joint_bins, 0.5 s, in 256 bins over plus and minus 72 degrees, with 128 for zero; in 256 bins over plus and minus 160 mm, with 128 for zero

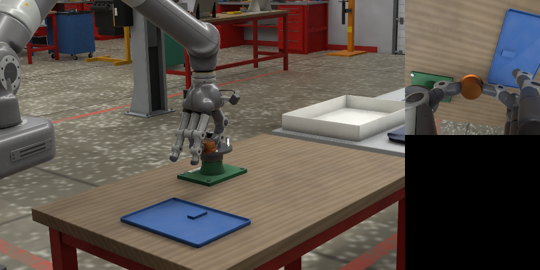R joints -11 50 -39 94 23 59 126, 622 -176 141, -1 0 -100, -99 10 1, 37, tips 0 -33 157, 30 94 176, 0 27 160, -30 102 174. Torso joints 882. Base. Camera -849 -1024 599, 84 49 -24, 50 -87 -4

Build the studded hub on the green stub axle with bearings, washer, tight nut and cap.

126 144 127 89 119 153 142 37 128 128 128 128 128 128 128 128 128 128 128 128 128 128 128 128
